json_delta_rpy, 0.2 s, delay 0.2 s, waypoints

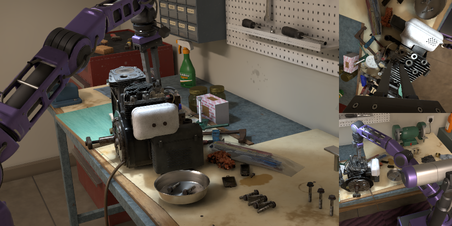R 584 393 266, 11 8 -99, -96 -24 -12, 21. Camera 34 -1009 663, 37 87 -32, 91 -41 -7

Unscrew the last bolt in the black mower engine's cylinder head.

{"arm": {"position": {"x": 0.6, "y": -0.8, "z": -0.9}, "rotation": {"roll": 3.0, "pitch": 6.2, "yaw": -54.2}}}
